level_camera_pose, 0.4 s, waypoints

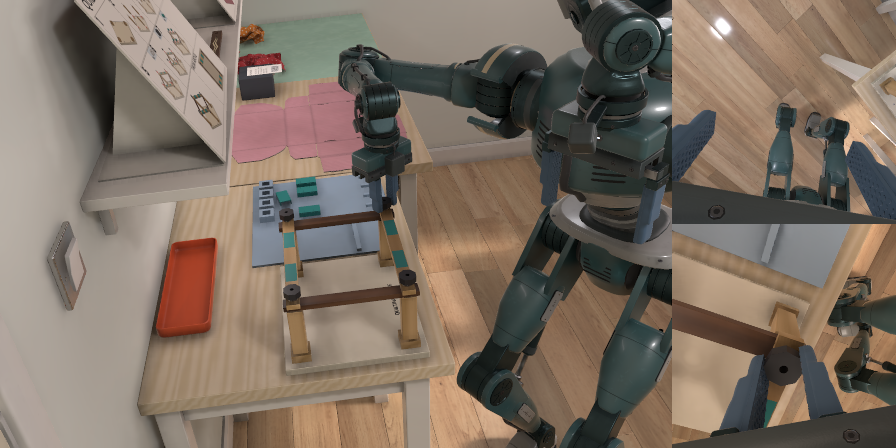R 38 681 1111, 0 100 0, 78 0 63, 27. L 267 442 667, 0 100 0, -65 0 76, 110. Base. Camera 840, -4 55 84, 100 8 0
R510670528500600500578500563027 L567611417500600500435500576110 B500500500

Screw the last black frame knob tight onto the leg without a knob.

R509670528500600500579500562037
